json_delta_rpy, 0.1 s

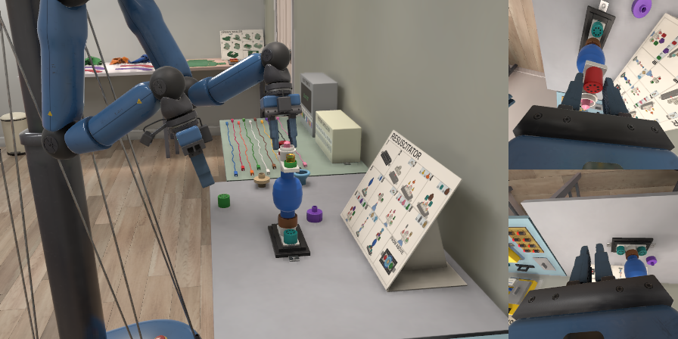R 356 -289 232, 33 -9 -94, -23 96 -17, 12. L 528 -90 253, 9 -33 -94, 96 26 0, 35. Base. Camera 532 -1345 623, -6 94 -33, 100 6 -3

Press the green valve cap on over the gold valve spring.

{"left": {"position": {"x": -0.2, "y": 0.4, "z": 7.1}, "rotation": {"roll": 0.2, "pitch": 0.1, "yaw": 0.3}}}
